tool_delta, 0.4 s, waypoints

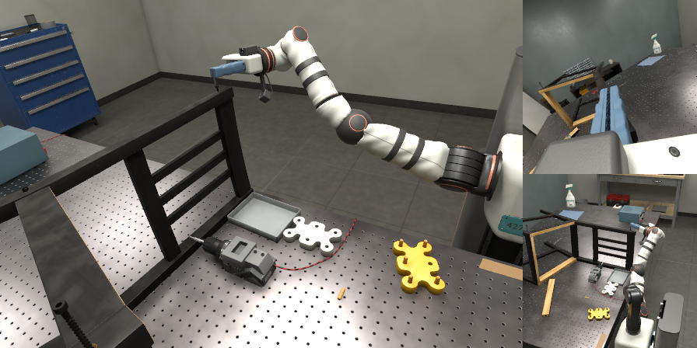R -130 254 813, -79 -6 -61, -61 16 78, 3. Camera 627, -5 56 82, 100 10 0

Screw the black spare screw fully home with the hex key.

R498500498505503501497
